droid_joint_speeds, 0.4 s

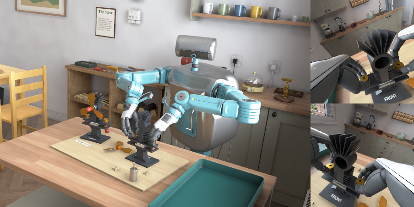R joints 100 9 -85 87 63 -57 72, 559 128 127, -14 39 -91, 94 33 -1, 17, tips 15 32 124, 22 65 125, 4 64 125. L joints 112 65 -98 131 53 -75 107, 523 236 127, 16 -30 -94, -89 -46 0, 17, tips 16 -31 124, 22 -62 125, 4 -63 124. Torso joints 198. Base. Camera 1312 1338 707, -55 -78 -29, -83 56 7

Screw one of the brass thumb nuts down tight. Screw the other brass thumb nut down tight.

[0.02, -0.45, -0.06, 0.03, -0.67, -1.18, 1.74, 0.98, 0.000, 0.007, -0.003, -0.001, -0.003, 0.000, 0.000, 0.000, 0.000, -0.07, 0.23, 0.06, -0.50, 1.12, 0.95, -2.28, 0.98, 0.001, 0.006, 0.004, -0.001, -0.002, 0.002, 0.000, 0.000, 0.000, 0.000, 0.000, 0.000, 0.000]
